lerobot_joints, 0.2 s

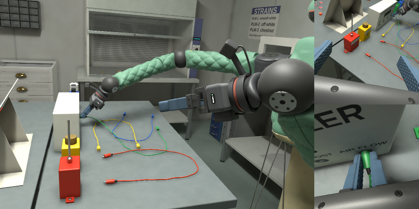R joints 75 84 -89 92 -118 41 41, 776 -800 60, 61 -21 -77, -33 -94 0, 13. L joints 53 19 -22 97 -95 79 -32, 861 25 363, 20 -91 -37, -98 -19 -7, 110. Torso joints 665. Camera 1222 410 512, -58 -76 -28, -81 58 7
{"right_j1.pos": 74.6, "right_j2.pos": 84.5, "right_j3.pos": -88.8, "right_j4.pos": 91.6, "right_j5.pos": -117.8, "right_j6.pos": 41.5, "right_j7.pos": 41.0, "right_grip.pos": 12, "left_j1.pos": 53.3, "left_j2.pos": 18.8, "left_j3.pos": -21.8, "left_j4.pos": 97.5, "left_j5.pos": -95.4, "left_j6.pos": 78.6, "left_j7.pos": -32.2, "left_grip.pos": 100, "t1.pos": 664.7}

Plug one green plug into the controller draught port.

{"right_j1.pos": 74.5, "right_j2.pos": 84.7, "right_j3.pos": -88.8, "right_j4.pos": 91.9, "right_j5.pos": -118.0, "right_j6.pos": 41.5, "right_j7.pos": 41.2, "right_grip.pos": 0, "left_j1.pos": 53.3, "left_j2.pos": 18.8, "left_j3.pos": -21.8, "left_j4.pos": 97.5, "left_j5.pos": -95.3, "left_j6.pos": 78.6, "left_j7.pos": -32.2, "left_grip.pos": 100, "t1.pos": 664.7}
